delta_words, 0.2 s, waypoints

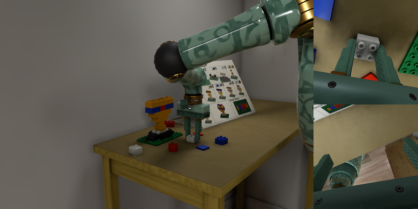R 535 -54 1380, 0 100 0, 81 0 58, 110. L 124 314 989, -1 100 0, -76 0 65, 30. Base. Camera 1134, 0 19 98, 100 2 0

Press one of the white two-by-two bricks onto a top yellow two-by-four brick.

R right 0 L up 17 tipaway 0 close 10 B500500500
